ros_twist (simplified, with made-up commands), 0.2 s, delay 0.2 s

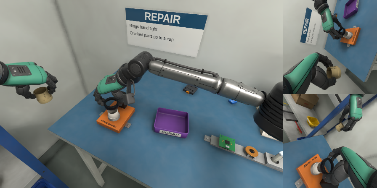R 531 128 109, 23 6 -97, 7 100 8, 50, tips 15 13 125, 24 78 125, 6 78 126, -10 42 56, -22 42 51. L 496 337 185, 36 33 -87, -68 73 0, 34, tips 15 -21 124, 24 -69 126, 6 -71 126, -10 -43 56, -22 -42 51. Base. Head 1 32. Camera 156 2 479, 75 2 -66, 2 -100 0

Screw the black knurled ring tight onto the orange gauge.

right_twist: {linear: {x: -0.004, y: -0.009, z: -0.052}, angular: {x: 0.24, y: -0.22, z: -0.01}}
right_gripper: {position: 0.035}
right_thumb: {thumb_x: 0.000, thumb_y: 0.000, thumb_z: 0.000}
right_index: {index_x: 0.000, index_y: 0.000, index_z: 0.000}
right_middle: {middle_x: 0.000, middle_y: 0.000, middle_z: 0.000}
right_ring: {ring_x: 0.000, ring_y: 0.000, ring_z: 0.000}
right_little: {little_x: 0.000, little_y: 0.000, little_z: 0.000}
left_twist: {linear: {x: 0.000, y: 0.000, z: 0.000}, angular: {x: 0.00, y: 0.00, z: 0.00}}
left_gripper: {position: 0.019}
left_thumb: {thumb_x: 0.000, thumb_y: 0.000, thumb_z: 0.000}
left_index: {index_x: 0.000, index_y: 0.000, index_z: 0.000}
left_middle: {middle_x: 0.000, middle_y: 0.000, middle_z: 0.000}
left_ring: {ring_x: 0.000, ring_y: 0.000, ring_z: 0.000}
left_little: {little_x: 0.000, little_y: 0.000, little_z: 0.000}
cmd_vel: {linear: {x: 0.000, y: 0.000}, angular: {z: 0.00}}
head: {pan: 0.00, tilt: 0.00}
